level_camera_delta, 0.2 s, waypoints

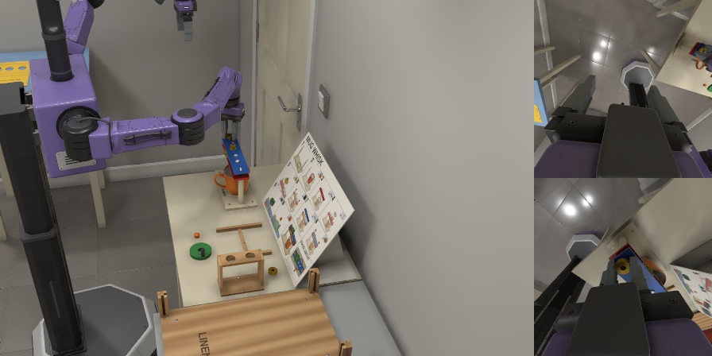R -102 1059 1771, 0 100 0, 96 0 -27, 25. L -278 793 2043, 0 100 0, 35 0 -94, 94. Base. Camera 1227, 2 57 82, 100 -3 0

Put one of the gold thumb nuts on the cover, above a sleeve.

R501501500501566500487 L500501501 B500500500
